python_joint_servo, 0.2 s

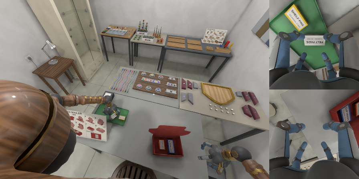R joints 100 60 -126 107 55 -65 -8, 423 -451 178, 4 13 -99, 86 49 10, 90, tips 0 -55 179, 54 0 178, 0 55 179, -54 0 179. L joints 71 61 -130 82 59 -51 54, 515 452 72, 0 1 -100, -94 -35 0, 93, tips 0 56 178, 56 0 178, 0 -57 179, -57 0 179. Torso joints 712. Base. Camera 107 28 1132, 60 23 -77, 36 -93 0
right.servo_j([1.742, 1.045, -2.191, 1.863, 0.958, -1.135, -0.142])
right.gripper.move(0.090)
right.move_thumb(0.000, -0.055, 0.179)
right.move_index(0.054, 0.000, 0.178)
right.move_middle(0.000, 0.055, 0.179)
right.move_ring(-0.054, 0.000, 0.179)
left.servo_j([1.236, 1.073, -2.276, 1.435, 1.029, -0.891, 0.937])
left.gripper.move(0.093)
left.move_thumb(0.000, 0.056, 0.178)
left.move_index(0.056, 0.000, 0.178)
left.move_middle(0.000, -0.057, 0.179)
left.move_ring(-0.057, 0.000, 0.179)
torso.move(0.712)
base.move(0.000, 0.000, 0.000)

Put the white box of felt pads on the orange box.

right.servo_j([1.743, 1.046, -2.190, 1.865, 0.958, -1.136, -0.142])
right.move_index(0.055, 0.000, 0.179)
left.servo_j([1.234, 1.019, -2.259, 1.367, 1.012, -0.882, 0.896])
left.gripper.move(0.088)
left.move_thumb(0.000, 0.053, 0.177)
left.move_index(0.052, 0.000, 0.177)
left.move_middle(0.000, -0.052, 0.178)
left.move_ring(-0.053, 0.000, 0.178)
